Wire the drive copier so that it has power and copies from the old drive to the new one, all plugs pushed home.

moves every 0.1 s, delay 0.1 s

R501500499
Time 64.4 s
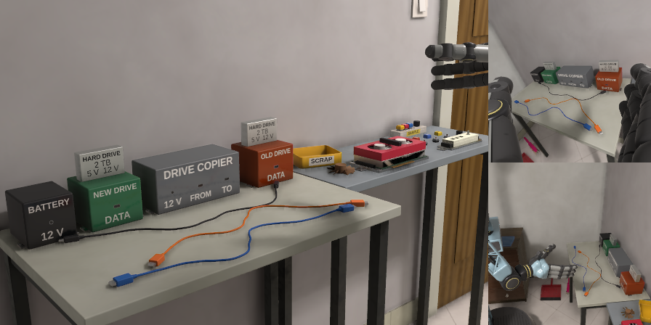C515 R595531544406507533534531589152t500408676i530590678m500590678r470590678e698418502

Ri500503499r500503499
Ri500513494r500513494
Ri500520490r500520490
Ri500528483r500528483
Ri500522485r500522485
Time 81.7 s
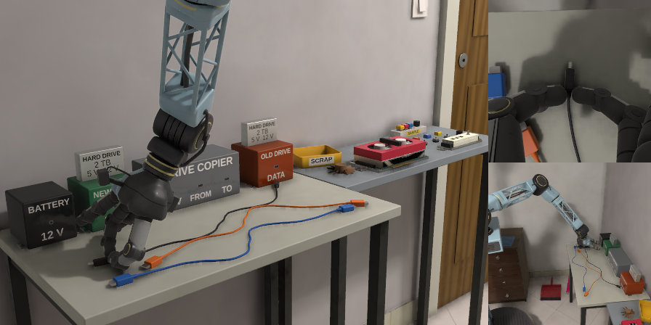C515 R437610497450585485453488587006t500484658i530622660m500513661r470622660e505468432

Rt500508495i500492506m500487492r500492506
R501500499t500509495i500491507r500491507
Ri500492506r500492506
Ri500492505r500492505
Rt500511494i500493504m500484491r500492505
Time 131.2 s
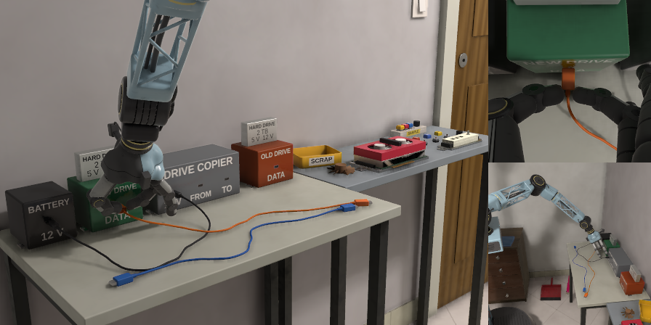C515 R436600535472586542583499556010t500481659i530597676m500514661r470594676e504469426

hold
R502500499t500511493m500484491
Rt500499500m500499500
Rm500501500
R502499499m500501500
R502495499
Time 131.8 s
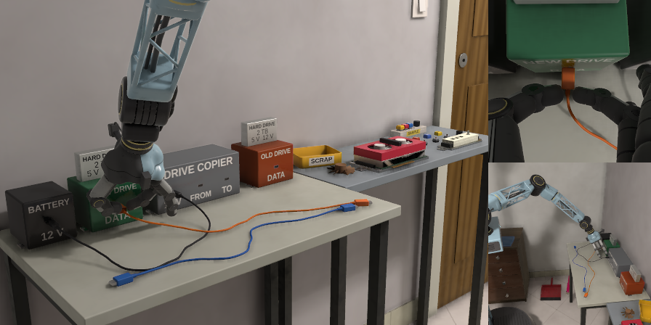C515 R436600535472586542583499556010t500480659i530597676m500514661r470594676e504470425

R503491500500502500500t500498500i500508496m500503500r500509496
R508488501500507500500t500496499i500516491m500506499r500519490
R515487502500512500500t500494499i500520487m500508499r500518490
R526489505501516499500t500496499i500516488r500516490
R535492509501519499500i500512490r500513491
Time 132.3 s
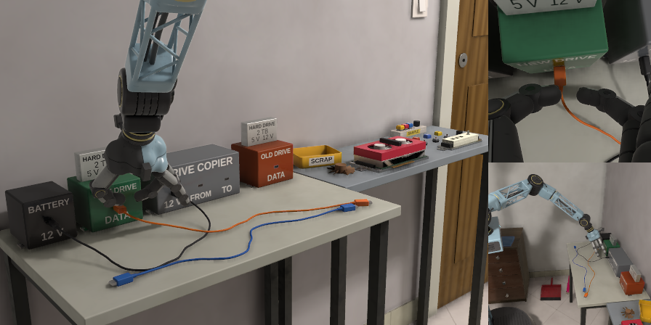C515 R440595535477586545589500546021t500476659i530613666m500520660r470611667e504469421

R542497511501520499500i500508493r500511492e498530482
R545499512501520499500i500505496
R546501511501520498500i500503498r500503497
R546500512501520498500i500502499
R545501512500520498500r500502498
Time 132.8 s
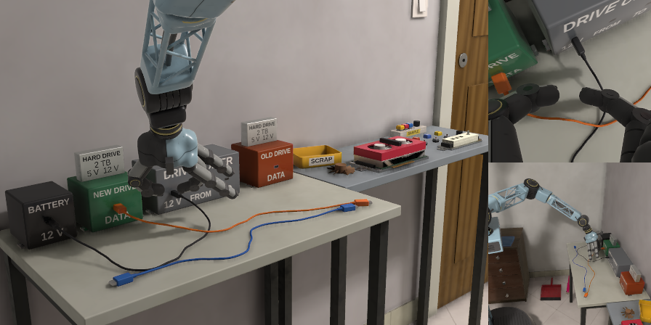C515 R462593541496586551599497512025t500475658i530625657m500523660r470623659e504478411

R546501512500520498500r500504496
R545500512500520499500r500504496e498524505
R546501512500520498500e499523508
R545501512500520498500r500504496e499523511
R546501513500519498500i500502498r500503497e499522514
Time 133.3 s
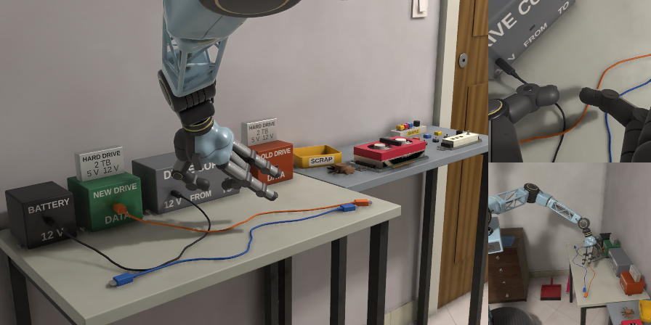C515 R485593547516586549597495477025t500475658i530623658m500523660r470622660e504486410

R546501512500519499500
R545500513500520499500
R545500513499520499500
R546501513499520498500r500503497
R546500513499520498500e500514529
